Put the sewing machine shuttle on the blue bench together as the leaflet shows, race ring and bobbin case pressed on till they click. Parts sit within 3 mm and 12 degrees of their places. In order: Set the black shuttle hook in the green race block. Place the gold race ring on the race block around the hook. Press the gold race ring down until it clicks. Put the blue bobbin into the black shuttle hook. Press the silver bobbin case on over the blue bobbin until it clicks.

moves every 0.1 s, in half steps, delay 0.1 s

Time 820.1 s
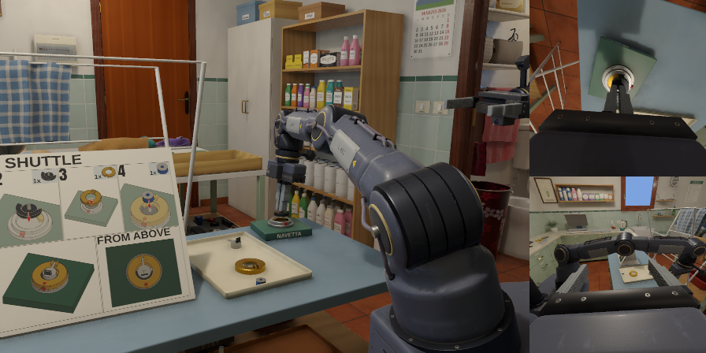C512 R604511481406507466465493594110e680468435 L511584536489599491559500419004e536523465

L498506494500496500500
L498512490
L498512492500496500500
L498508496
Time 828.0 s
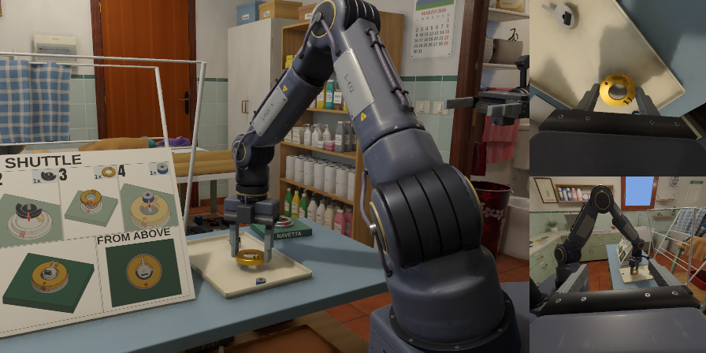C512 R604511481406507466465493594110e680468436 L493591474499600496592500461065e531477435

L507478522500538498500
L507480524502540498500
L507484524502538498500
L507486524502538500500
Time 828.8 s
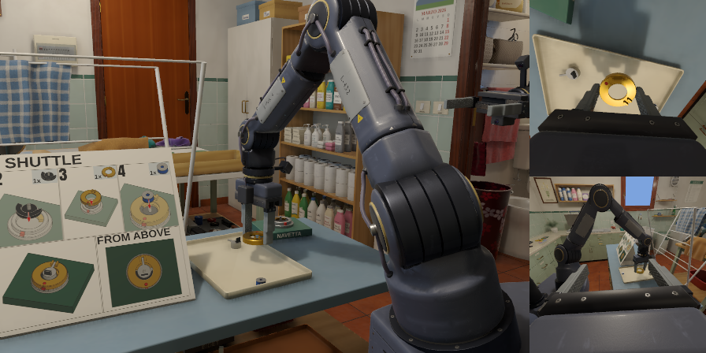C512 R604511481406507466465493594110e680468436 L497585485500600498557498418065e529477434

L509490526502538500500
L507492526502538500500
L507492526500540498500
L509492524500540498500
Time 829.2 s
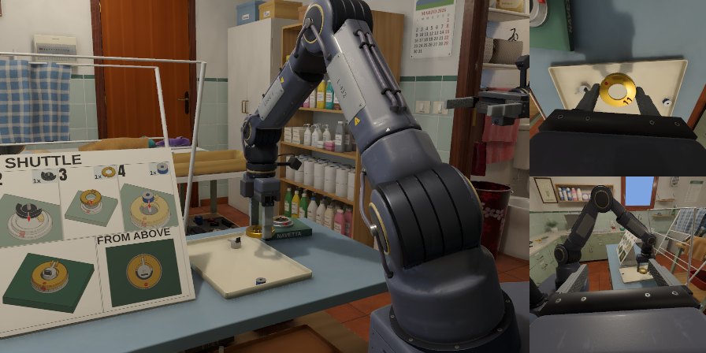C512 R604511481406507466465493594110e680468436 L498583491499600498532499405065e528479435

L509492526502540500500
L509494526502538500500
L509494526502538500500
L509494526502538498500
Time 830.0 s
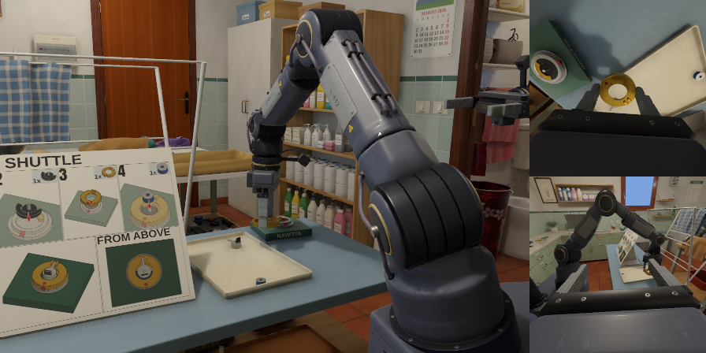C512 R604511481406507466465493594110e680468436 L502581502500600499476499403065e525483439

L509496524502538500500
L509496526500538498500
L507496526500538500500
L509496526502540500500
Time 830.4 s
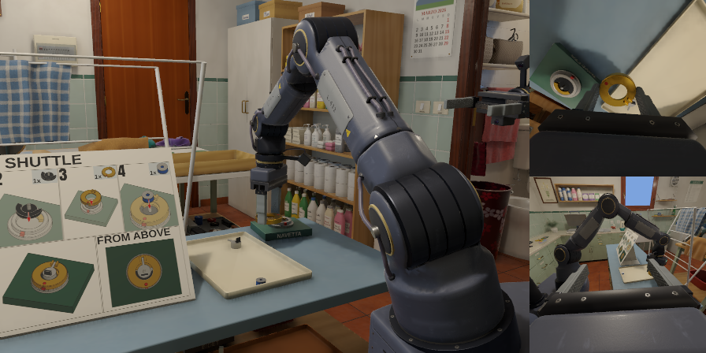C512 R604511481406507466465493594110e680468436 L503581508500600500450500413065e524486442

L507496524502538500500
L507498524502538500500
L509498526502538500500
L509498524502538500500
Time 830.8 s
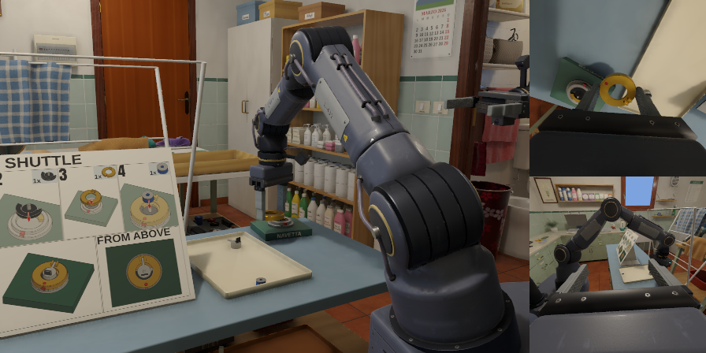C512 R604511481406507466465493594110e680468436 L505581514500600501428501430065e523490444

L509498524502540500500
L507500524502538500500
L507498524500538500500
L507500524500538500500
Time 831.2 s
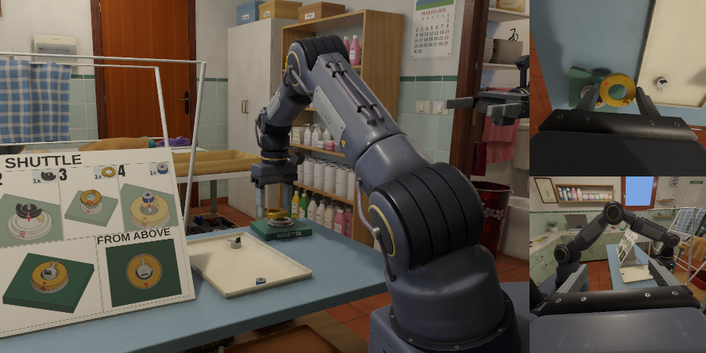C512 R604511481406507466465493594110e680468435 L507581519501600501412501453065e522494447

L509500524502540500500
L507500522502538500500
L507500522502538500500
L507500522502538500500
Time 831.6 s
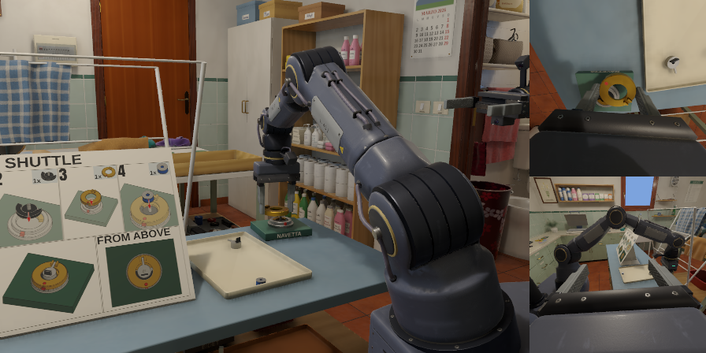C512 R604511481406507466465493594110e680468435 L508581525501600501402501480065e522499451

L507502522502540500500
L505502520502538502500
L507502520502538502500
L507502520502538500500
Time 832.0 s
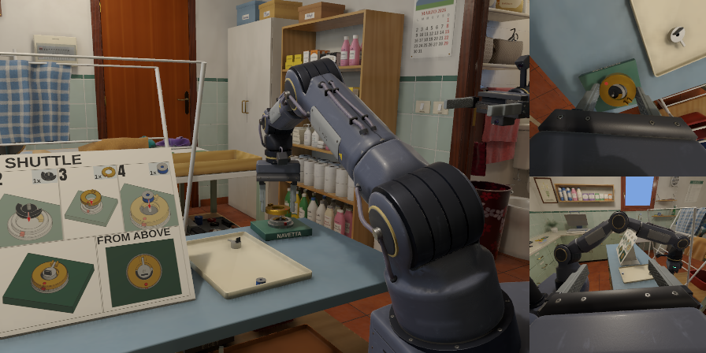C512 R604511481406507466465493594110e680468435 L509582530501600502400501508065e522504454

L507504520502540500500
L505504516502538500500
L505504514502536502500
L504504510502530502500
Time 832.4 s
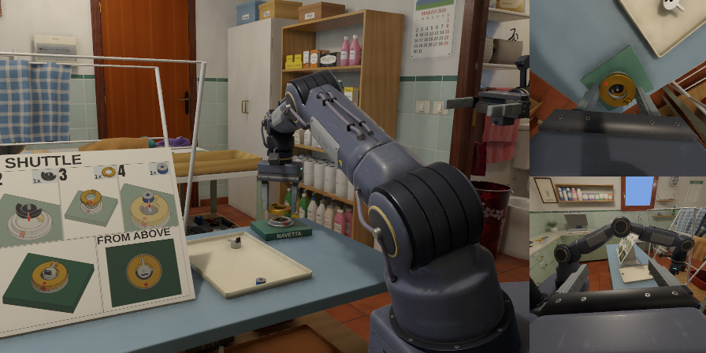C512 R604511481406507466465493594110e680468435 L511583534501600503406500535065e523509456

L504506508502524500500
L502506504502518500500
L500504502500510500500
hold
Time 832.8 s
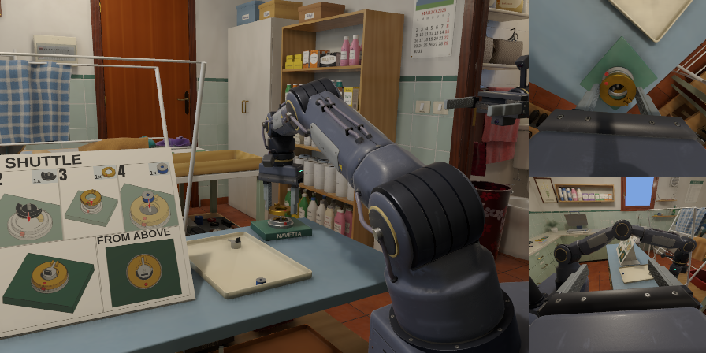C512 R604511481406507466465493594110e680468435 L511585536501600504413499550065e523511458

hold
hold
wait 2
L500508496
L500518496500502500500
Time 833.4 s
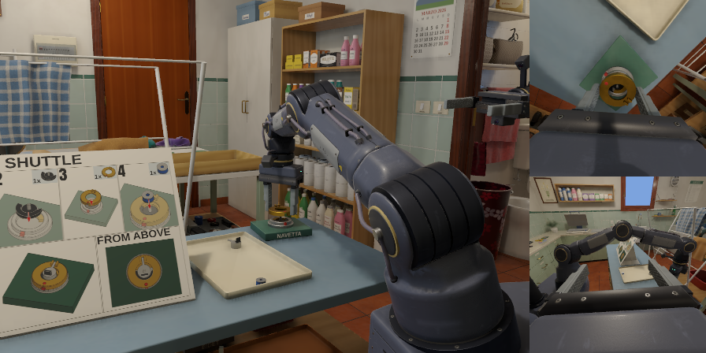C512 R604511481406507466465493594110e680468435 L511585536501600503414500550065e523512458

L500518496
L500514498
L500510498
L500508498
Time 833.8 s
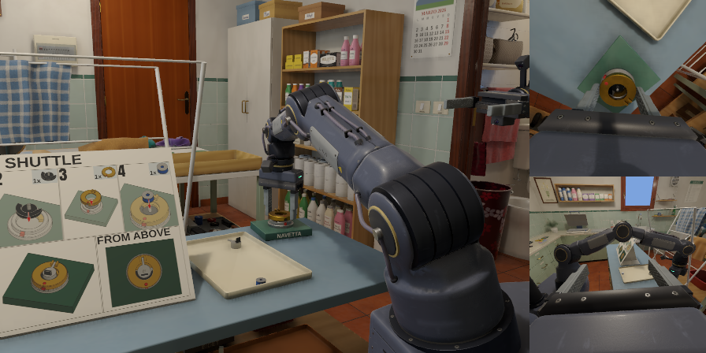C512 R604511481406507466465493594110e680468435 L511589536501600503414500551065e523513458

L500506498
L500506498
hold
hold
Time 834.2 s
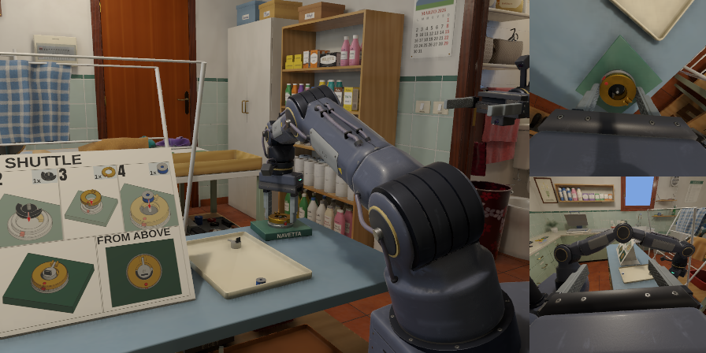C512 R604511481406507466465493594110e680468435 L511590536501600503414500551065e523514458

L500498498
hold
L500498498502500500510
L500498498500500500507
L500498498500500500500
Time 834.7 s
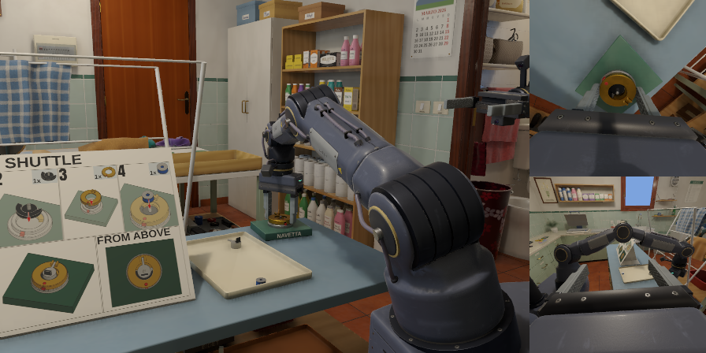C512 R604511481406507466465493594110e680468435 L511590536501600503414500551065e523514458

hold
hold
hold
L500498498500498500500
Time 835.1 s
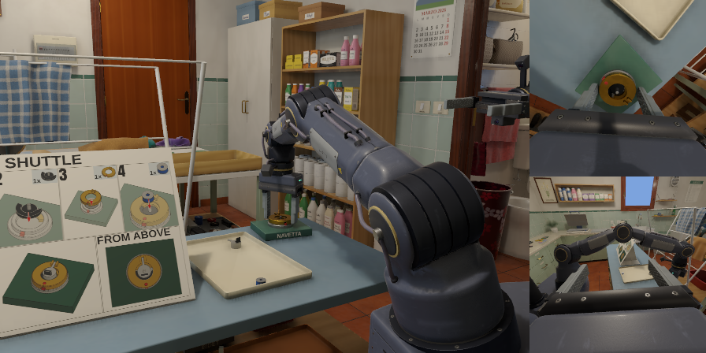C512 R604511481406507466465493594110e680468435 L511590536501600503414500551072e523514458

L500496500500484500500
L500494502500472500500
L500492502500464500500
L500490502500464500500
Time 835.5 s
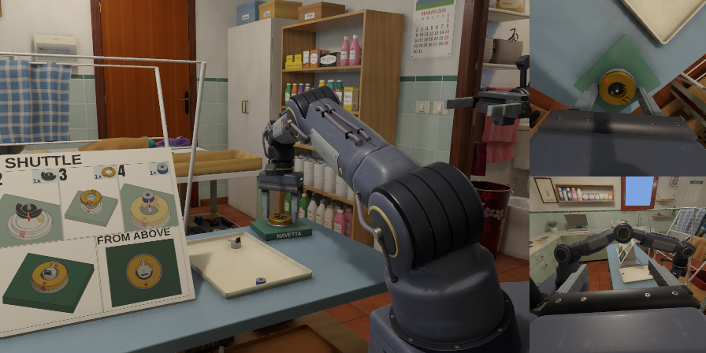C512 R604511481406507466465493594110e680468435 L511590537501600503407500536072e524514459

L500490502500464500500
L500492504500464500500
L500492504500464500500
L502492502500466500500
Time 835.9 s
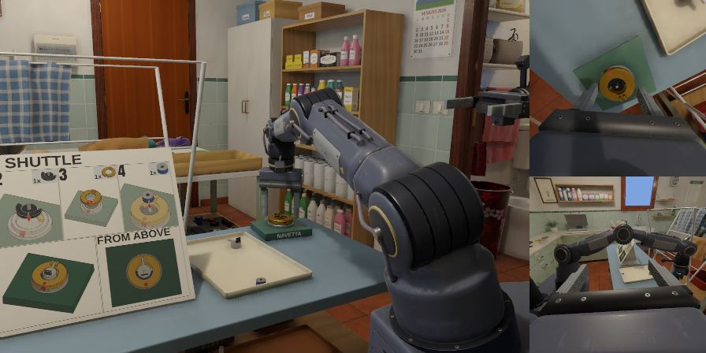C512 R604511481406507466465493594110e680468435 L511588538500600503401500510072e525515460

L502494500500478500500
hold
hold
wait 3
L498498496
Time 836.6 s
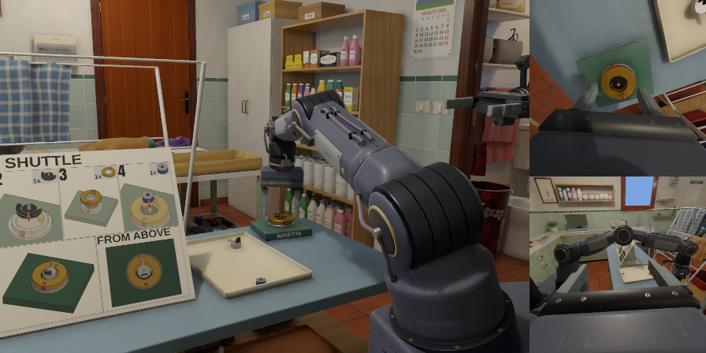C512 R604511481406507466465493594110e680468435 L511587538500600503400500501072e526516460

hold
hold
hold
L500498496502500500472
hold
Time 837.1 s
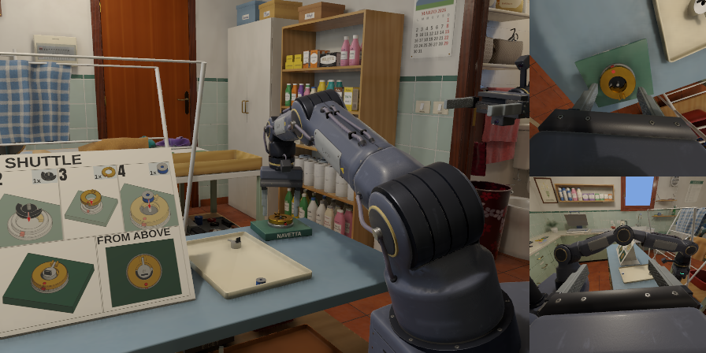C512 R604511481406507466465493594110e680468435 L511587538500600503400500501072e526515460

L500498498
hold
hold
hold
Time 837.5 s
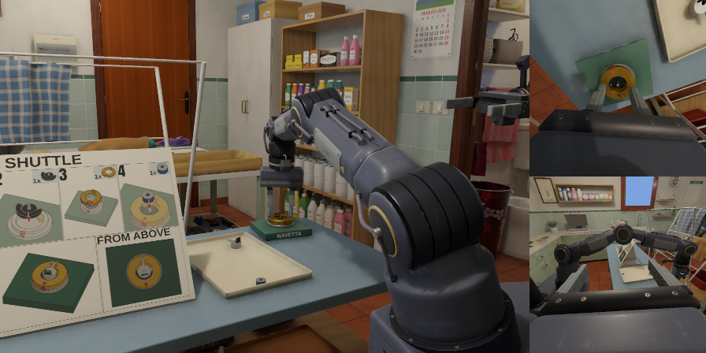C512 R604511481406507466465493594110e680468435 L511587538500600504400500501044e526515460

hold
L500506498
L500512498
L500518496
L500526496
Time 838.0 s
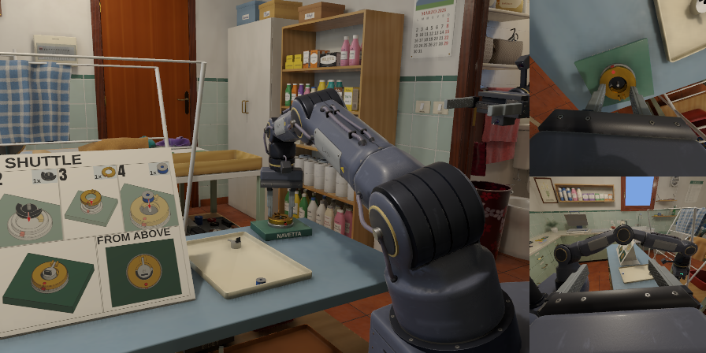C512 R605511481406507466465493594110e680468436 L511588538500600504400500501044e525515460

L500532496
hold
L500520498
L500510496
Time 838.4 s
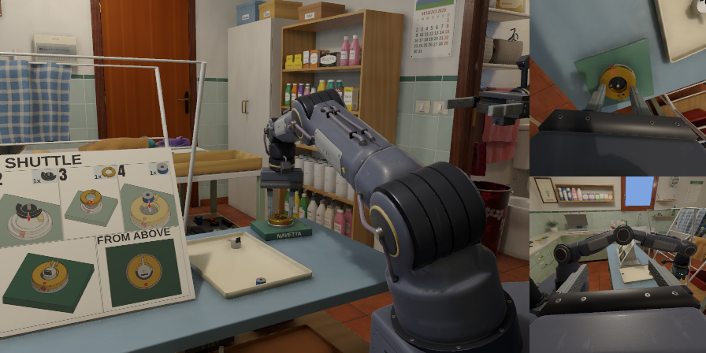C512 R605511481406507466465493594110e680468436 L511588538500600504400500501044e525516460

L500508496
hold
hold
hold
